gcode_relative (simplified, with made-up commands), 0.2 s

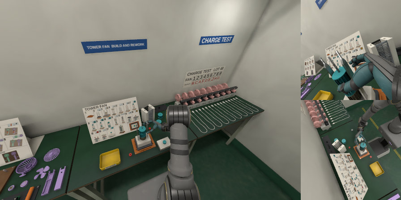R 456 -9 180, 0 96 -27, 100 0 0, 64, tips 13 1 104, 20 77 105, 6 77 105. Base. Camera 21 127 776, 75 -29 -60, -36 -93 0

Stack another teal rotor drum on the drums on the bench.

G91 G1 X-0.4 Y12.4 Z-3.6 A0.0 B-0.1 C0.5 S63.9
